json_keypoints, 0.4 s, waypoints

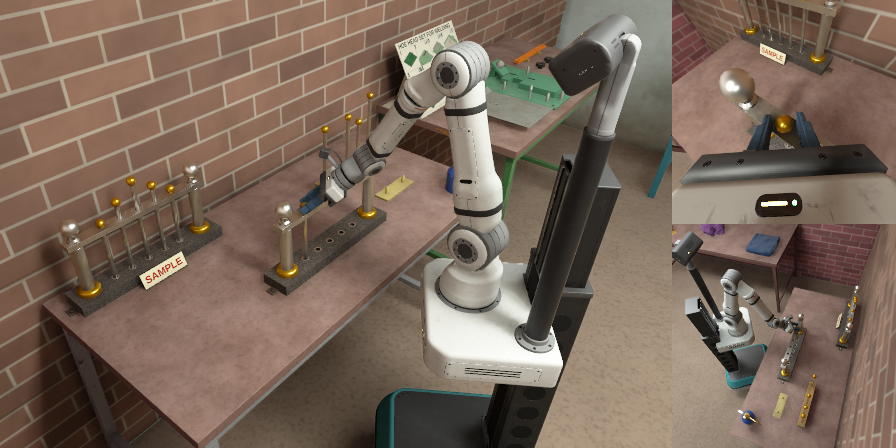R 499 -183 1006, 76 7 -65, 10 -100 0, 34. Base. Camera 307 1081 1864, 7 -81 -58, -100 -9 1
{"arm": {"points": [407.7, -192.0, 1083.6, 496.3, -156.3, 1006.1, 501.5, -210.2, 1006.1]}, "base": [0.0, 0.0, 0.000]}

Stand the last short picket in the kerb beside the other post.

{"arm": {"points": [405.4, -191.7, 1089.3, 493.9, -154.0, 1011.9, 499.5, -211.9, 1011.9]}, "base": [0.2, 0.0, 0.000]}
